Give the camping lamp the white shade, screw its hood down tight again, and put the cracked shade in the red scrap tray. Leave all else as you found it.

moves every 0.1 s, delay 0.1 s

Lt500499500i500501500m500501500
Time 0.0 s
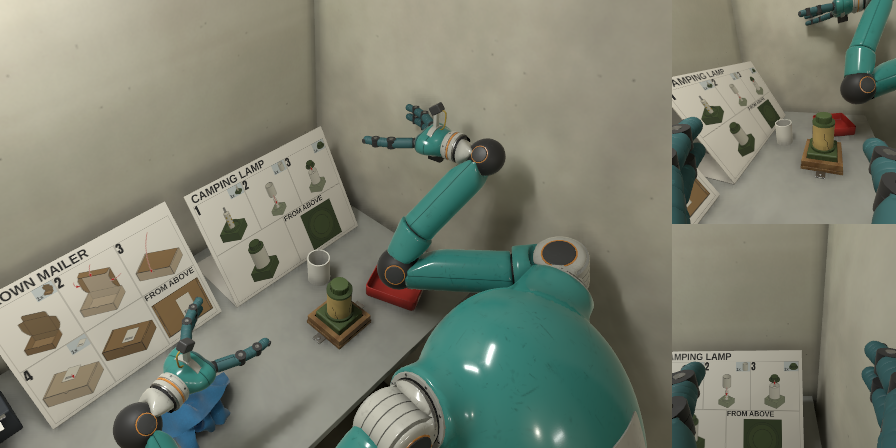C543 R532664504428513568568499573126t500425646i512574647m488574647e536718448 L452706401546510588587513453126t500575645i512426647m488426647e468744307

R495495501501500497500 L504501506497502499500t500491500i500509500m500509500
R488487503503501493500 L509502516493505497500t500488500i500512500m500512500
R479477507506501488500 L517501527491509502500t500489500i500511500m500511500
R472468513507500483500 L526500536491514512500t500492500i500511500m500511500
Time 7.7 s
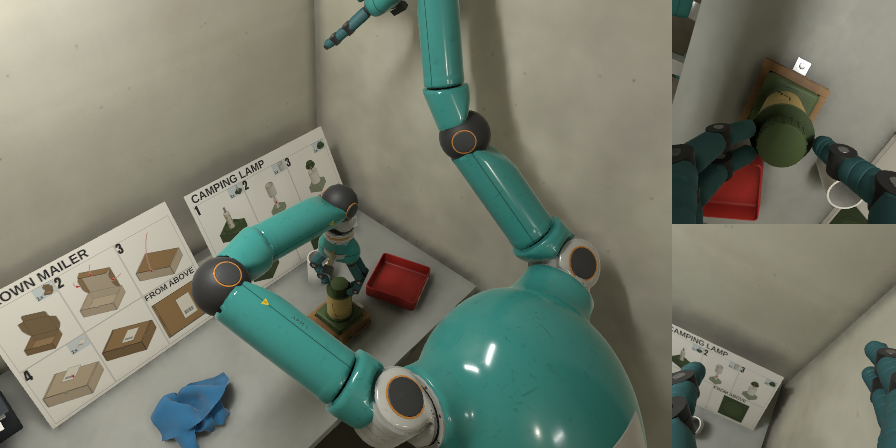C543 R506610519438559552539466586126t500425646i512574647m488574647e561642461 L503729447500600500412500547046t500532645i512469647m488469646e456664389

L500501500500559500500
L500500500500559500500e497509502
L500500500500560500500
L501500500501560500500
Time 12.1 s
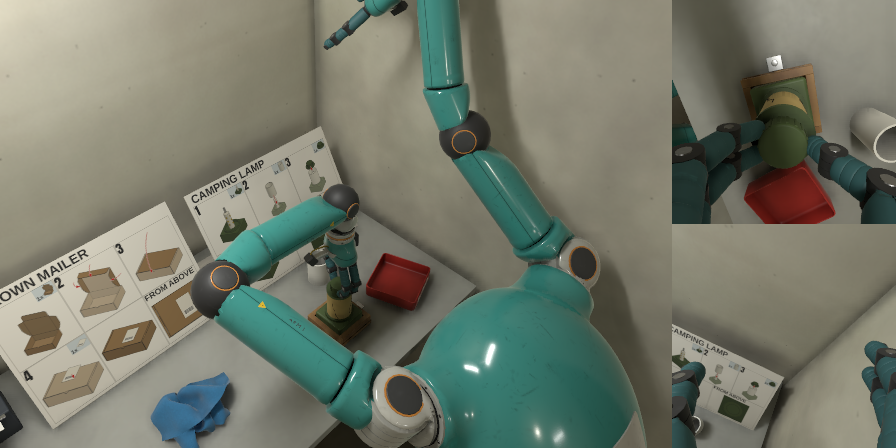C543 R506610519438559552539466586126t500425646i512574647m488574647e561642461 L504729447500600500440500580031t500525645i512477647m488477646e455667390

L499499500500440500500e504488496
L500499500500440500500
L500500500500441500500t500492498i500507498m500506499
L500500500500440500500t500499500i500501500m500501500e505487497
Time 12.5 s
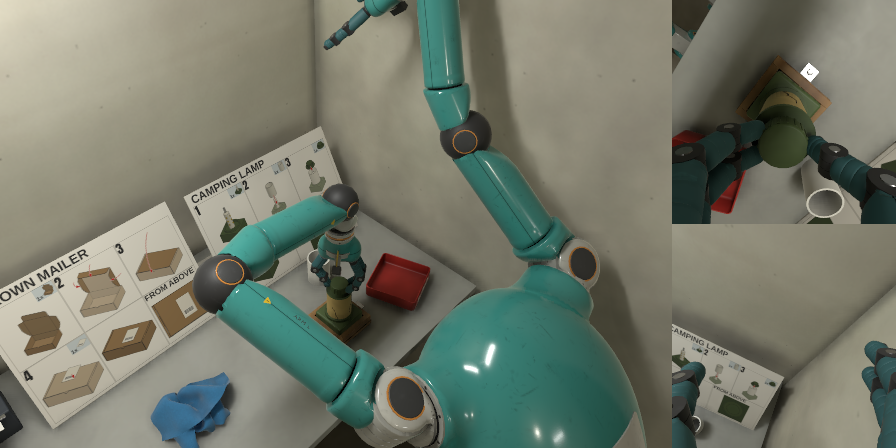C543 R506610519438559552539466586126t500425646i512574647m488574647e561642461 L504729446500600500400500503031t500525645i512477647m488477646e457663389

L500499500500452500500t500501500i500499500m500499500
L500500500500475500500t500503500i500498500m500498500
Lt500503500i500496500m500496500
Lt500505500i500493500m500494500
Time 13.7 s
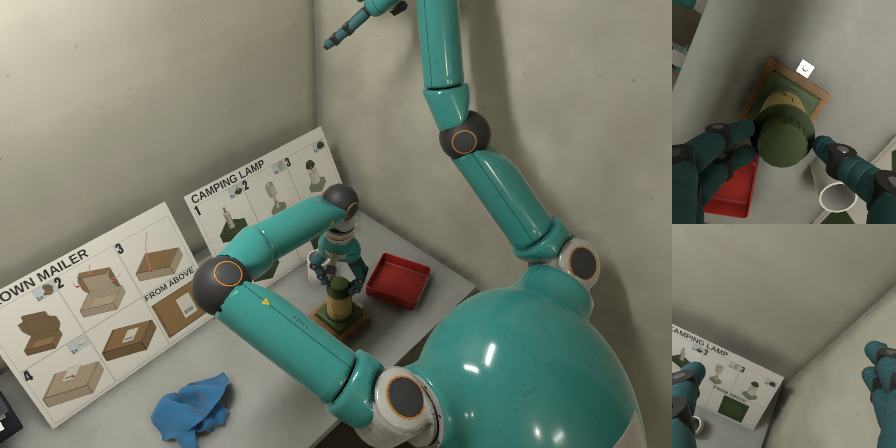C543 R506610519438559552539466586126t500425646i512574647m488574647e561642461 L503729446500600500413500548047t500532645i512468647m488469647e456665389

L501500501500560500500e497509503
L501501500500560500500
L501500500500560500500
L500500500500560500500
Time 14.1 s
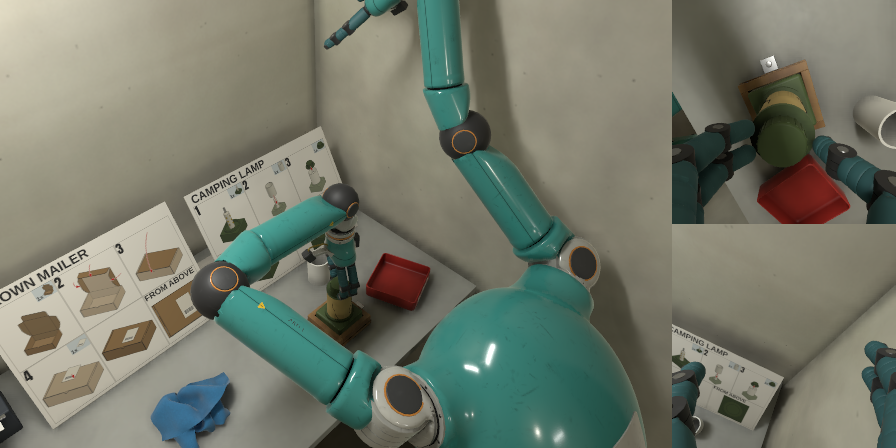C543 R506610519438559552539466586126t500425646i512574647m488574647e561642461 L504729447500600500484500599047t500532645i512468647m488469647e455670390

L500500500501559500500e498509502
L500501500500559500500
L501500500500560500500
L501500500500559500500e498508502
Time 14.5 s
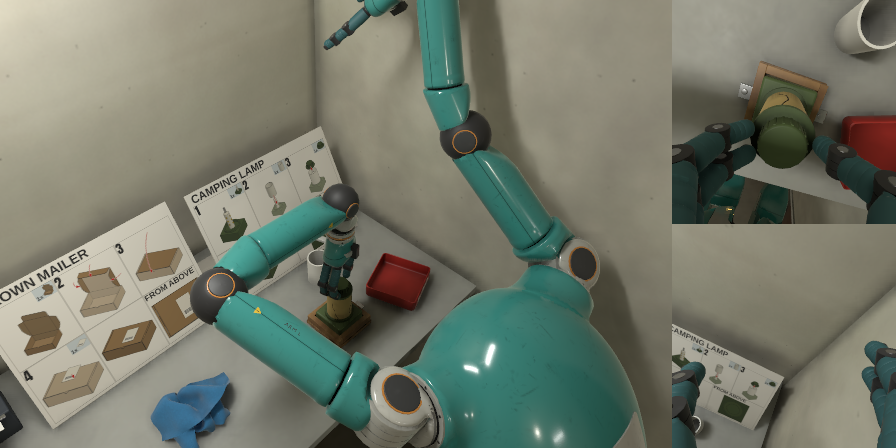C543 R506610519438559552539466586126t500425646i512574647m488574647e561642460 L504729447500600500567500574047t500532645i512468647m488469647e453674392

L500500499500559500500
L500500499500560500500
L500500500500560500500
L500500500500560500500e499507502
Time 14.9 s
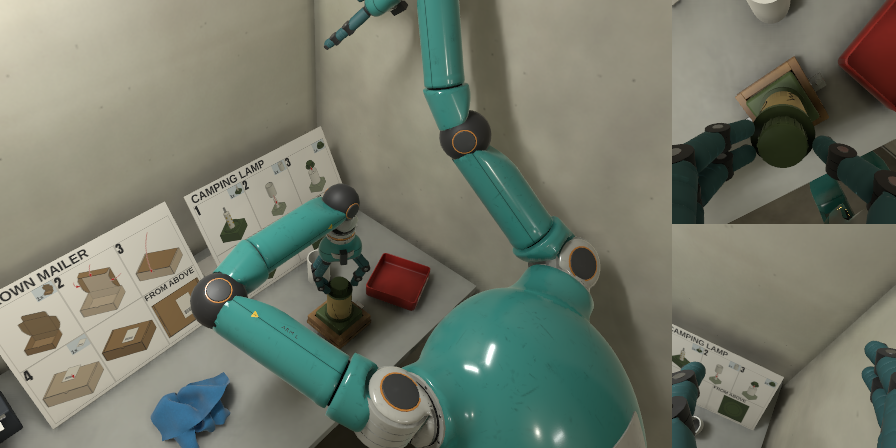C543 R506610519438559552539466586126t500425646i512574647m488574647e561642461 L504729446500600500600500505047t500532645i512468647m488469647e453677392

L500501499500559500500
L500500499500560500500
L500500500500560500500
L500500501500560500500t500496500i500505500m500505500e499508502
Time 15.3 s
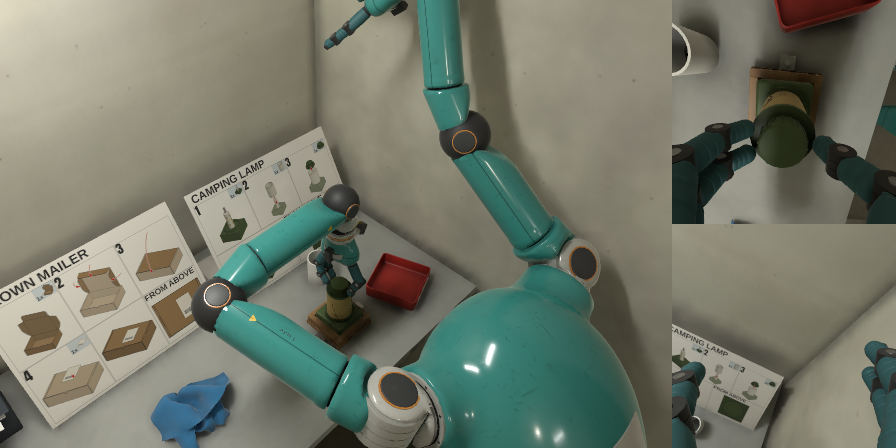C543 R506610519438559552539466586126t500425646i512574647m488574647e561642461 L504729446500600500557500418047t500532645i512468647m488469647e452683394

L500500500500559500500t500490500i500511500
L499500500500555500500t500493500i500506500m500506500
L499500500500534500500t500495500i500506500m500505500
L500500500500512500500t500502500i500502500m500506500
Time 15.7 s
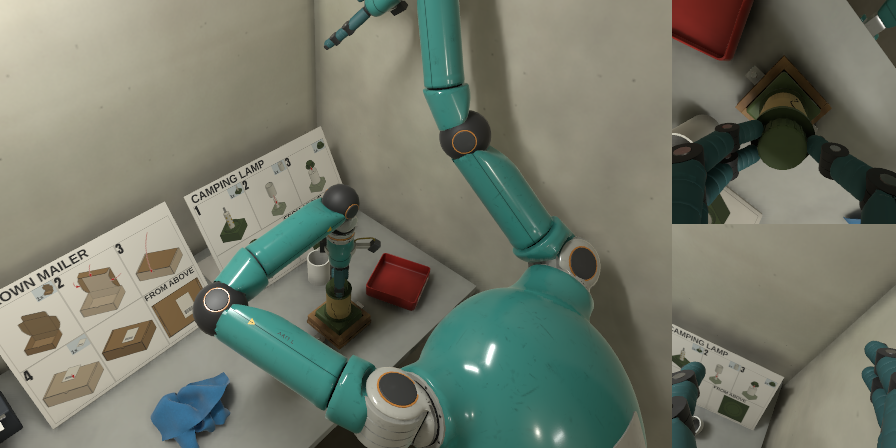C543 R506610519438559552539466586126t500425646i512574647m488574647e561642461 L504729446500600500490500401035t500526646i512475647m488474647e452685394

Lt500494499i500505499m500504499
Lt500487496i500509497m500507497
L500500500500496500500t500486496
L500500500500475500500m500507498e499494497
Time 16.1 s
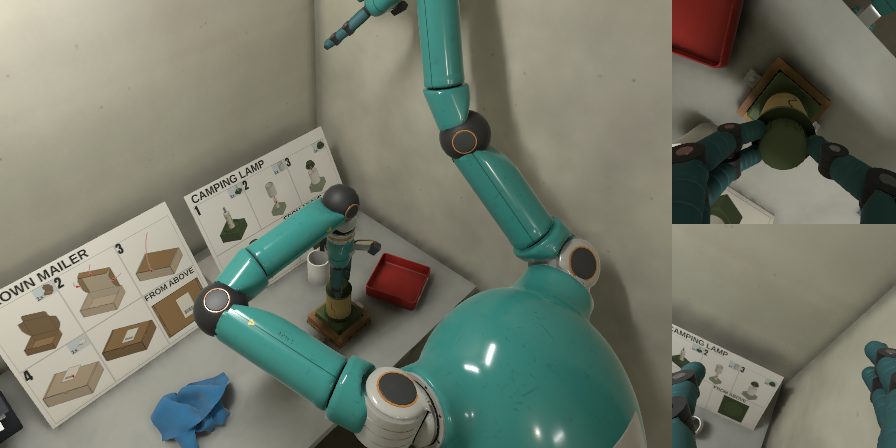C543 R506610519438559552539466586126t500425646i512574647m488574647e561642461 L504729446500600500486500401032t500526646i512477647m488475647e452686395

L500500501500453500500t500487496i500508498m500509498
L500499501500442500500i500509498
L500499500500440500500t500486496m500510498e501490497
L500500500500440500500t500485495i500511497m500511497
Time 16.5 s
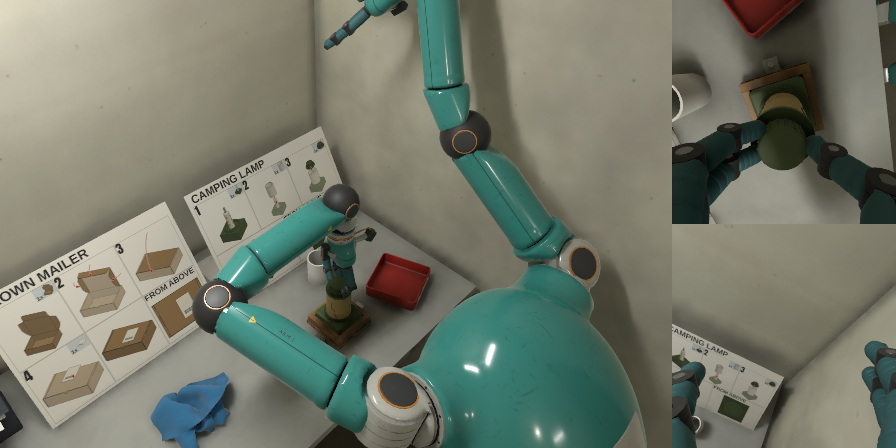C543 R506610519438559552539466586126t500425646i512574647m488574647e561642461 L504729446500600500553500415032t500525645i512477647m488475647e452683394

L500500500500440500500t500484494i500512496m500512496
L500499500500440500500t500484495e501490497
L500499500500441500500m500513496
L500499500500440500500
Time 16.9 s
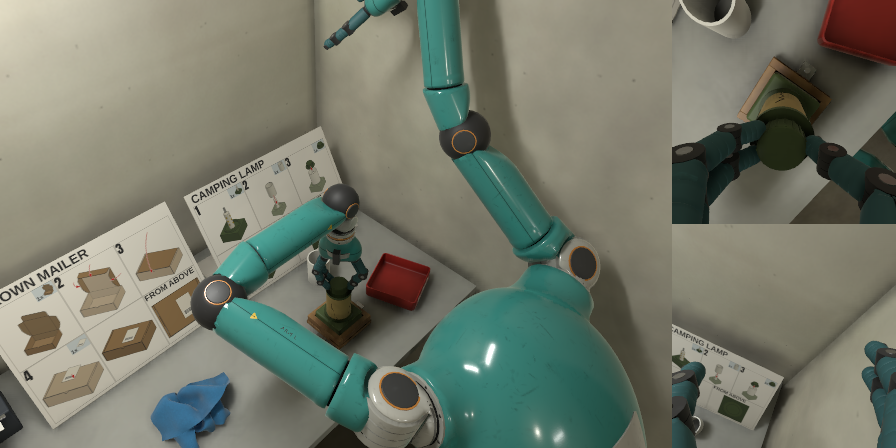C543 R506610519438559552539466586126t500425646i512574647m488574647e561642461 L504729447500600500600500499031t500524645i512477647m488475646e453678393

L500500500500440500500e503488498
L500500500500440500500
L500499500500440500500
L500499500500440500500
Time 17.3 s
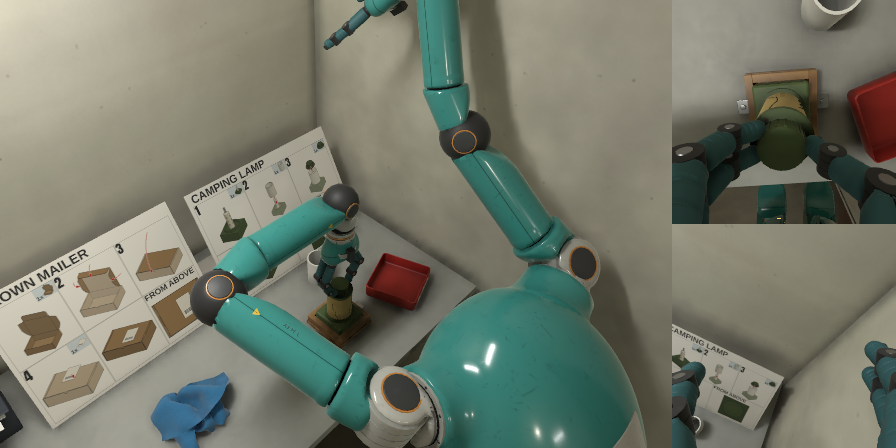C543 R506610519438559552539466586126t500425646i512574647m488574647e561642461 L504729447500600500563500577031t500524645i512477647m488475646e453674391

L500499500500440500500e503488497
L500500500500441500500
L500500500500440500500
L500499500499440500500e503488497
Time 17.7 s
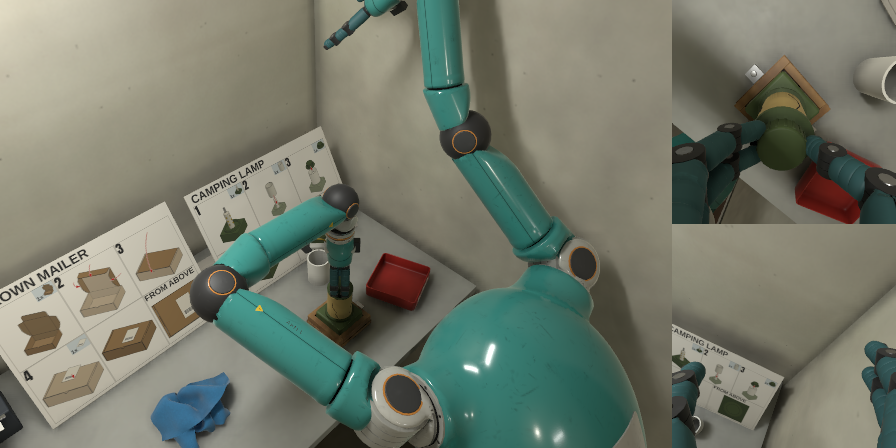C543 R506610519438559552539466586126t500425646i512574647m488574647e561642461 L504729447500600501490499600031t500524645i512477647m488475646e454670390

L500499500500440500500
L500500500500441500500
L500500499500440500500e504488497
L499500500500440500500
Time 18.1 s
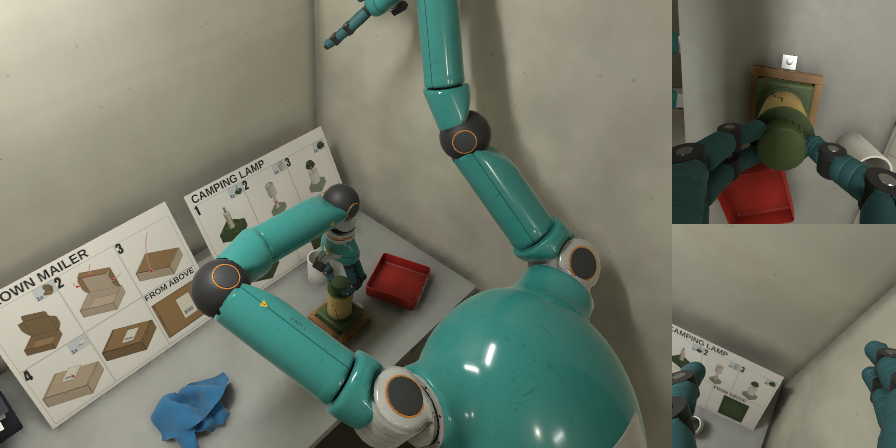C543 R506610519438559552539466586126t500425646i512574647m488574647e561642461 L504729446500600500410500544031t500524645i512477647m488475646e456664389

L500499500500440499500t500488497i500509498m500509498
L500499500500440499500t500496499i500503499m500503499e505489497
L500500500500444500500t500501500i500499500m500499500
L500500501500465500500t500502500i500498500m500498500
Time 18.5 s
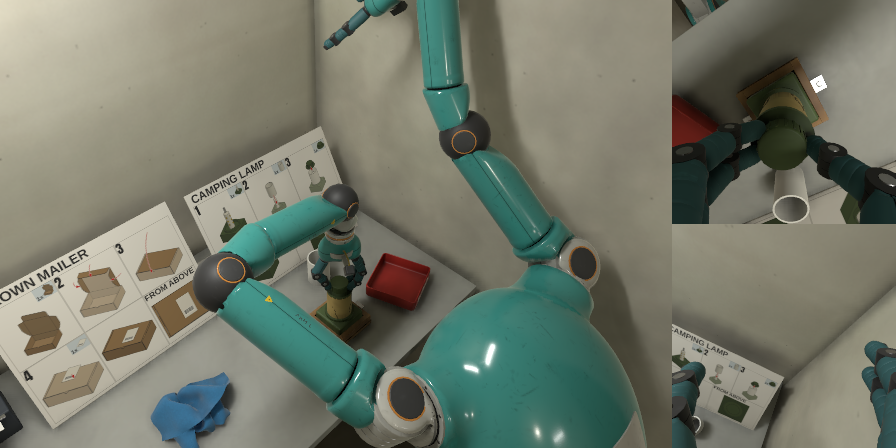C543 R506610519438559552539466586126t500425646i512574647m488574647e561642461 L503728446500600500409500460033t500526646i512477647m488474646e458659388

L500500500500488500500t500503500i500497500m500497500
L500500500500498500500t500503500i500496500m500496500
Lt500505500i500493500m500496500
hold
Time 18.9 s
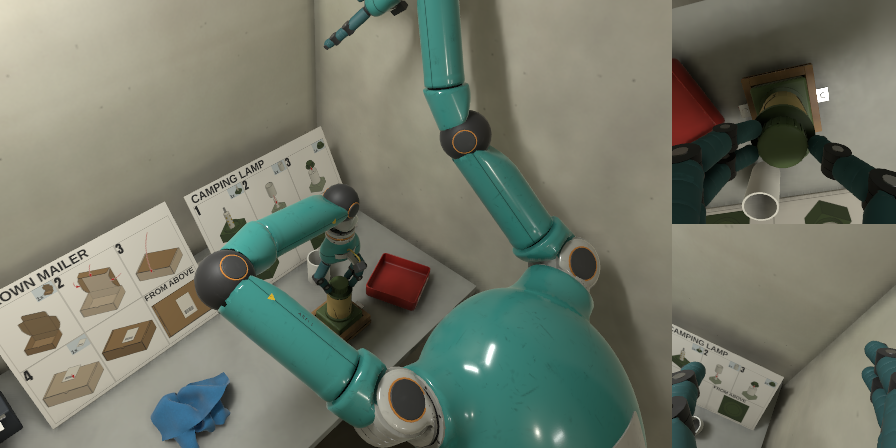C543 R506610519438559552539466586126t500425646i512574647m488574647e561642461 L504728446500600500414500450040t500529646i512473647m488471647e459659388

Li500496500m500498500
L500500500500509500500i500499500
L500500500500532500500
L500500500500552500500e496509502
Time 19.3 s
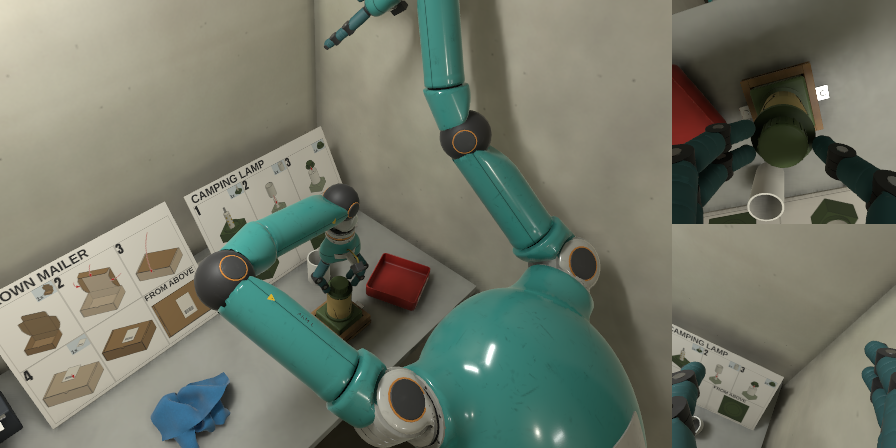C543 R506610519438559552539466586126t500425646i512574647m488574647e561642461 L504728446500600500408500460046t500532646i512468647m488469647e458659388

L500501501500559500500
L500500501500560500500
L500500500500559500500e496510502
L500500500500559500500
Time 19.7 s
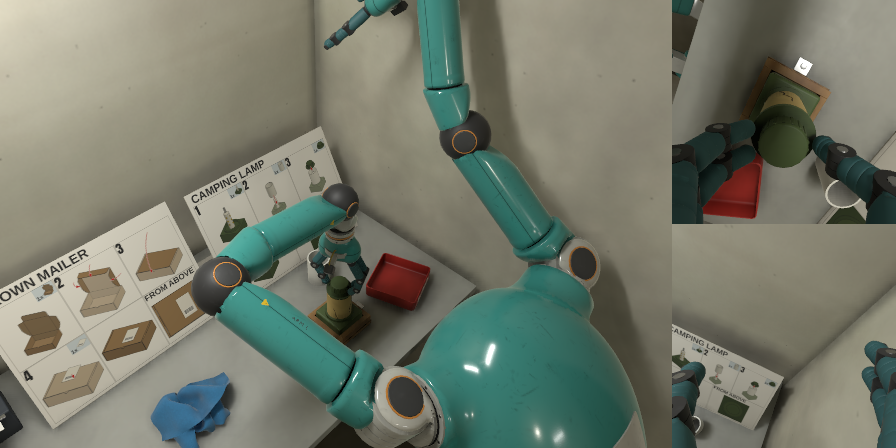C543 R506610519438559552539466586126t500425646i512574647m488574647e561642461 L504728447500600500411500545046t500532646i512468647m488469647e456664389

L501500500500559500500
L501500500500560500500
L500500501500560500500e498510504
L500501501500560501500
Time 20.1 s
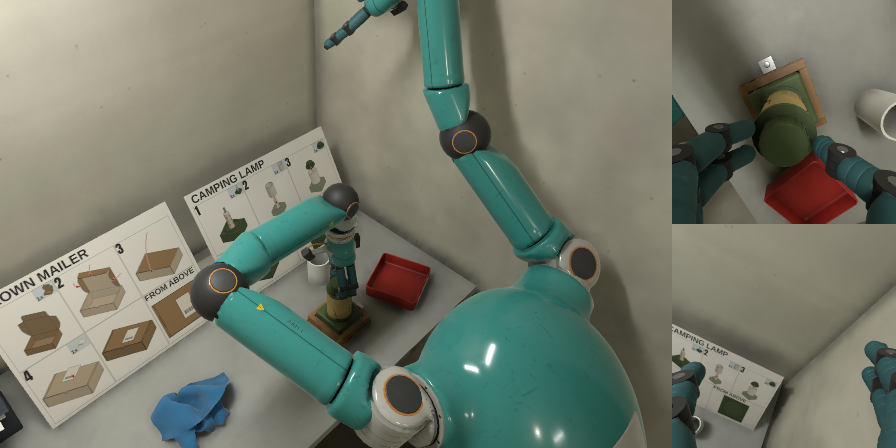C543 R506610519438559552539466586126t500425646i512574647m488574647e561642461 L504728447500600500479500598047t500532646i512468647m488469647e455669390

L501500500501560500500
L501500499500560500500e498508502
L500500499500559500500
L500500500500559500500
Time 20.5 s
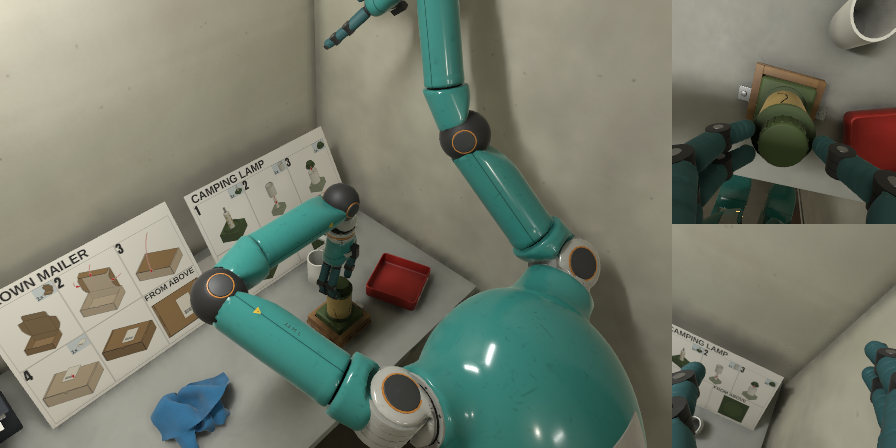C543 R506610519438559552539466586126t500425646i512574647m488574647e561642461 L504728447500600500564500577047t500532646i512468647m488469647e454673391

L500501500500560500500
L500500500500560500500e499509503
L500500499500559500500
L500500499500559500500e499508502
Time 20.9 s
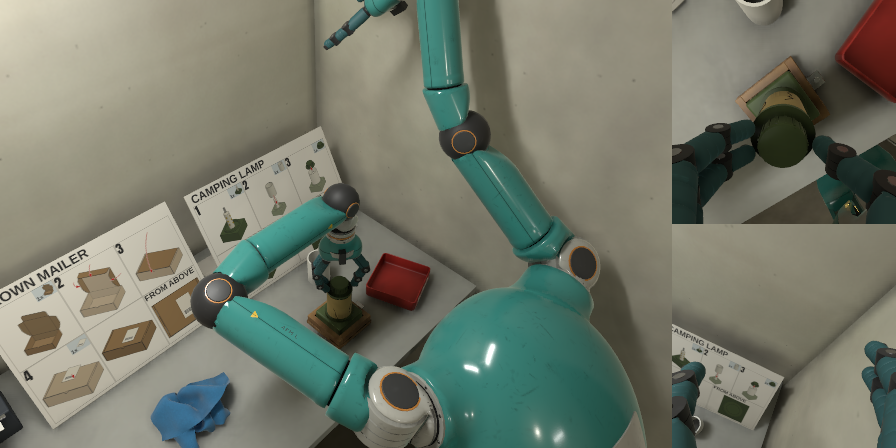C543 R506610519438559552539466586126t500425646i512574647m488574647e561642461 L504728447500600500600500498047t500532646i512468647m488469647e453678393

L500500500500560500500
L500500500500560500500t500495500i500507500m500507500
L500500500500559500500i500511500m500510500e499507502
L500500500500551500500t500495500i500506500m500505500
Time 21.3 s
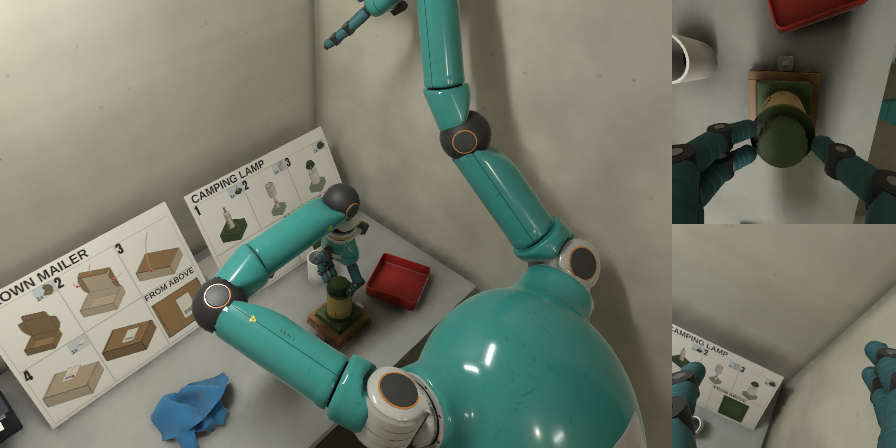C543 R506610519438559552539466586126t500425646i512574647m488574647e561642461 L504728446500600500562500421041t500530646i512471647m488472647e452682394

L500500500500528500500t500494500i500505500m500505500
Lt500498499i500502499m500501499
Lt500493498i500507498m500506499
Lt500488496i500511497m500510497
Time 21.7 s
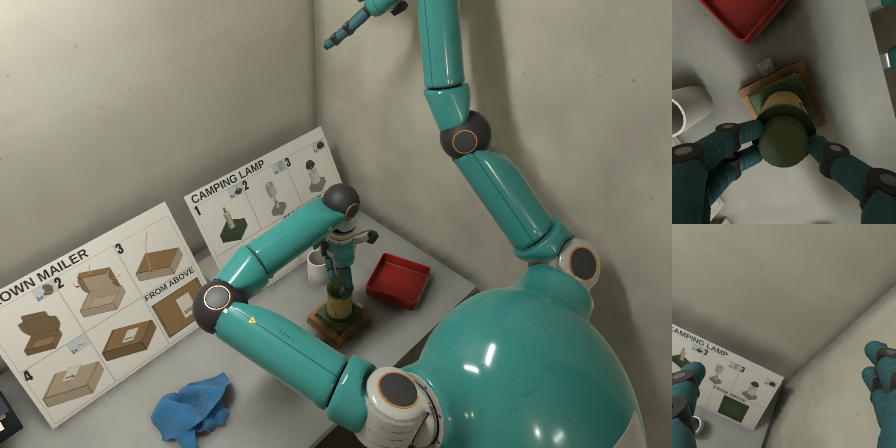C543 R506610519438559552539466586126t500425646i512574647m488574647e561642461 L504728446500600500530500405034t500527646i512476647m488476647e452684394

L500500500500491500500t500484495i500513496m500512497
L500500500500468500500
L500499500500448500500e500490496
L500499500500441500500
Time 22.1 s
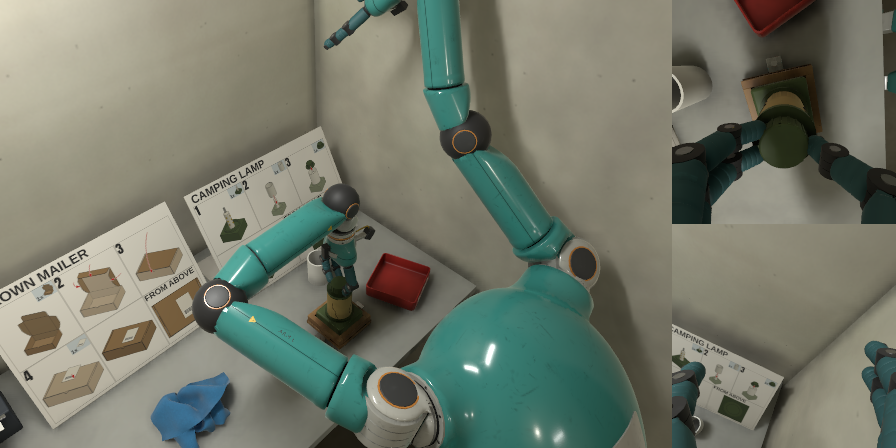C543 R506610519438559552539466586126t500425646i512574647m488574647e561642461 L504728446500600500559500419031t500526645i512477647m488477646e452683394

L500499500500441500500
L501500500500441500500
L501500501500440500500e502489498
L500499501500440500500
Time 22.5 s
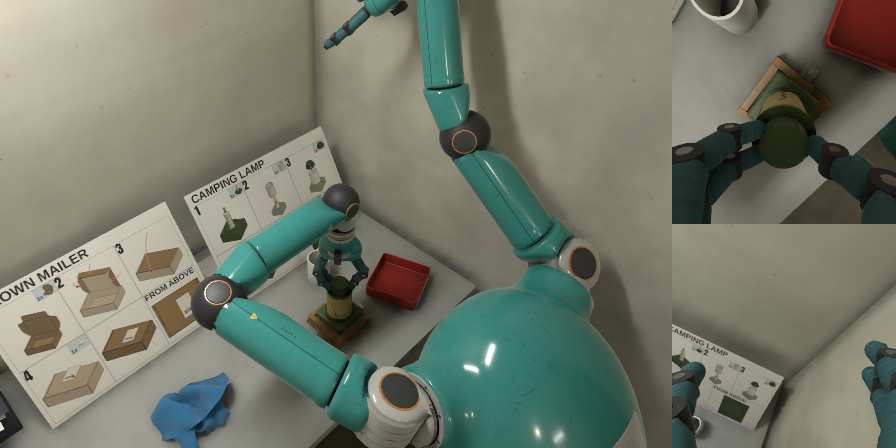C543 R506610519438559552539466586126t500425646i512574647m488574647e561642461 L504728446500600500600500494031t500526645i512477647m488477646e453679393

L500499500500440500500
L500500500500440500500e501490496
L500500500500440500500
L500499500500440500500
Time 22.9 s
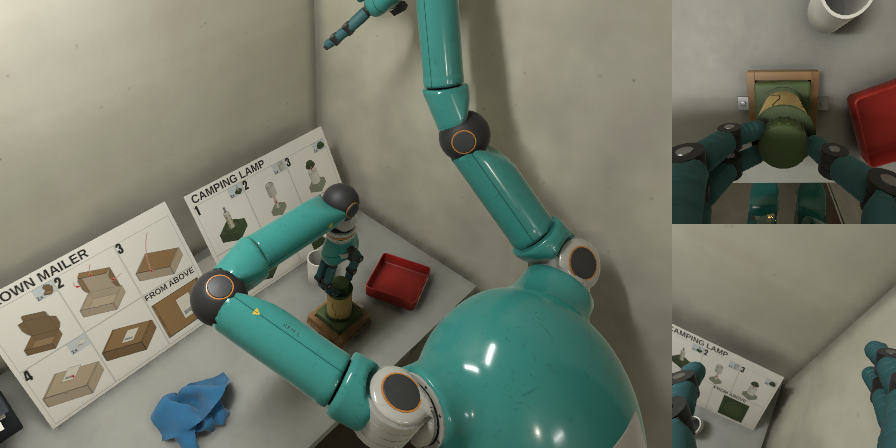C543 R506610519438559552539466586126t500425646i512574647m488574647e561642461 L504728447500600500566500575031t500526645i512477647m488477646e453675392

L500499501500441500500e503488497
L500499500500441500500
L500500500500440500500
L499500500500440500500
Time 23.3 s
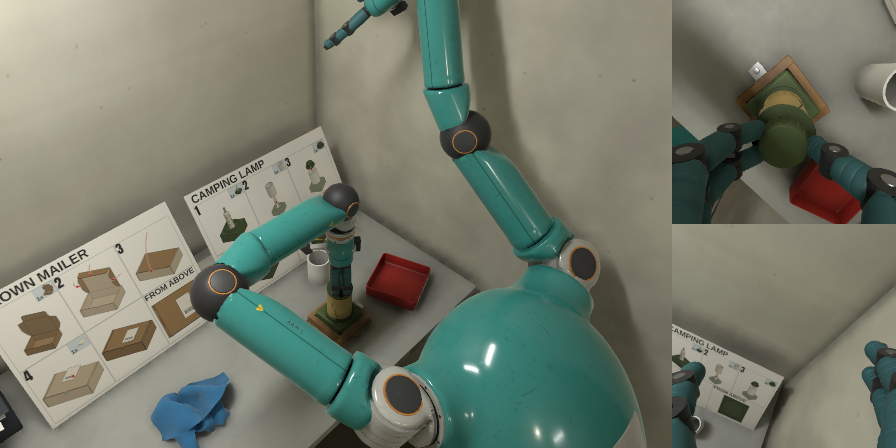C543 R506610519438559552539466586126t500425646i512574647m488574647e561642461 L504728447500600500483500599031t500526645i512477647m488477646e454670390

L499499500500440500500e504486496
L500500500500440500500
L500499500500440500500
L500499500500440500500
